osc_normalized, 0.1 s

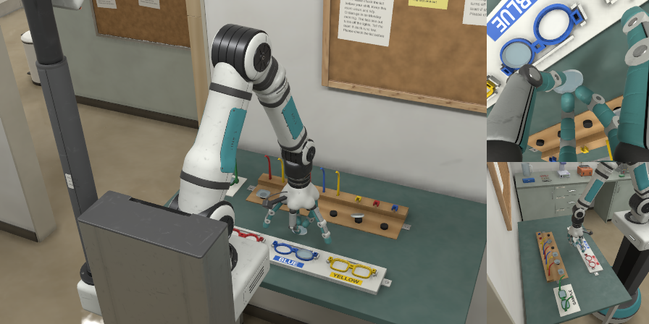R 454 -63 60, 4 -1 -100, 100 1 4, 18, tips 0 -17 146, 89 -29 145, 11 14 146, -9 13 146, -90 -29 145. Base. Camera -775 -559 1146, 74 40 -55, 44 -89 -5

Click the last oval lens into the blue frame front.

[-0.094, 0.039, -0.017, 0.000, 0.019, 0.012, 0.96, 0.000, 0.000, 0.000, 0.000, 0.000, 0.000, 0.000, 0.000, 0.000, 0.000, 0.000, 0.000, 0.000, 0.000, 0.000, 0.000, 0.000, 0.000]
